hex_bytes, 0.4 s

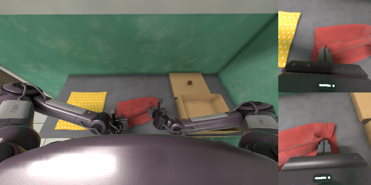R 107 619 254, 0 77 64, 100 0 0, 3. L -118 600 185, 1 77 64, 100 0 0, 3. Base. Head 0 58. Camera 671, 0 85 53, 100 0 0

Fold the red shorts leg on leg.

7F77FF7FE800800800FB07F27FD801800800800FB3800800800800800
